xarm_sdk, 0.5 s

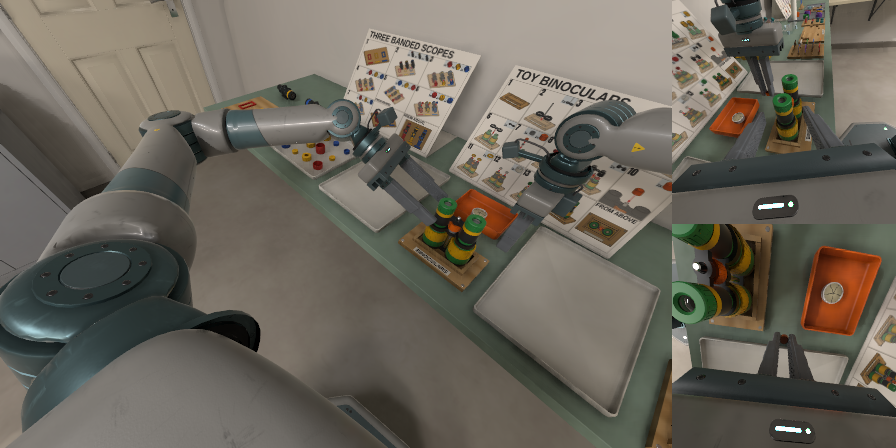R 624 -27 45, 0 0 -100, 98 -19 0, 15. L 557 130 110, 10 -86 -50, -99 -11 0, 70. Base. Camera 119 50 495, 53 41 -74, 61 -79 0
right.set_servo_cartesian([623.6, -27.0, 45.0, 179.7, 0.0, 79.0])
right.set_gripper_position(100)
left.set_servo_cartesian([556.6, 129.9, 109.7, -179.6, -60.2, -83.7])
left.set_gripper_position(465)
base.move(0.0, 0.0, 0.0)

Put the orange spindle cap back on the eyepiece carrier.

right.set_servo_cartesian([590.8, 20.0, 160.5, 179.8, 0.0, 79.0])
right.set_gripper_position(0)
left.set_servo_cartesian([545.7, 221.6, 163.3, -179.6, -60.2, -83.8])
base.move(-0.1, 0.1, 0.0)
